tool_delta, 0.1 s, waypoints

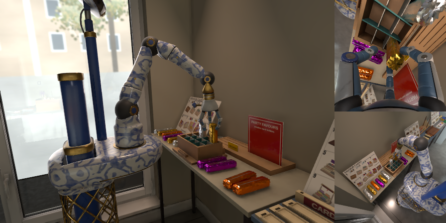R 217 276 1025, 7 100 3, 92 -8 37, 54, tips 0 -40 147, 30 16 148, -28 15 148. Base. Camera 449, -1 18 98, 100 5 0

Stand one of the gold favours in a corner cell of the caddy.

R500498516499500500485t500500500i494499499m505499499 B500501500
